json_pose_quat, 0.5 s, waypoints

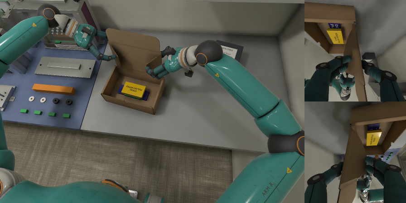R 598 -29 956, 22 73 -64, -97 22 -9, 45, tips 0 -31 145, 12 30 146, -12 32 146. L 622 142 960, 4 -77 -64, 99 -3 10, 23, tips 0 19 144, 12 -17 146, -12 -26 146. Base. Camera 207 -162 1505, 39 17 -90, 24 -97 -8
{"right": {"position": [0.598, -0.029, 0.956], "rotation": [0.353, -0.579, 0.697, 0.232], "gripper": 0.045, "thumb": [0.000, -0.031, 0.145], "index": [0.012, 0.030, 0.146], "middle": [-0.012, 0.032, 0.146]}, "left": {"position": [0.622, 0.142, 0.960], "rotation": [0.326, 0.663, 0.617, -0.270], "gripper": 0.023, "thumb": [0.000, 0.019, 0.144], "index": [0.012, -0.017, 0.146], "middle": [-0.012, -0.026, 0.146]}, "base": [0.000, 0.000, 0.000]}

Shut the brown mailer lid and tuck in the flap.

{"right": {"position": [0.588, -0.050, 0.959], "rotation": [0.353, -0.579, 0.698, 0.232], "gripper": 0.044, "middle": [-0.012, 0.031, 0.146]}, "left": {"position": [0.618, 0.163, 0.962], "gripper": 0.021, "thumb": [0.000, 0.018, 0.144], "middle": [-0.012, -0.024, 0.146]}}
